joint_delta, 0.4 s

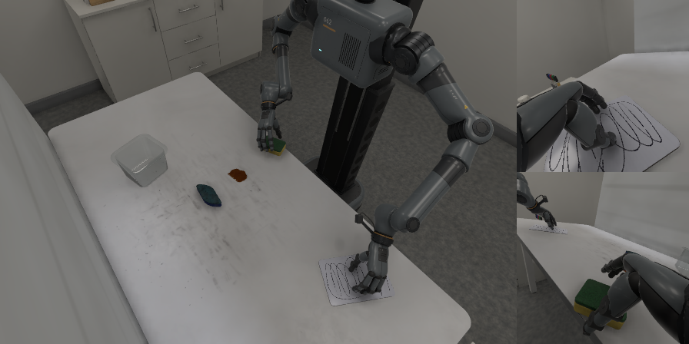R joints -16 50 -48 124 9 -19 41, 342 -60 41, 0 48 -88, 88 42 23, 96, tips 17 -10 123, 29 103 124, 6 104 125, -18 104 121. L joints -13 63 -7 85 -163 27 -87, 503 541 25, 45 -13 -88, -55 -82 -16, 49, tips 17 -14 123, 27 -80 125, 6 -80 125, -16 -80 121. Torso joints 691. Camera 964 628 987, -39 -49 -78, -79 61 1

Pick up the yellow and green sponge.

R504488495479499508494500t500500500i500500500m500500500r500500500 L501495499496494498500502t497502500i500500500m500500500r500500500
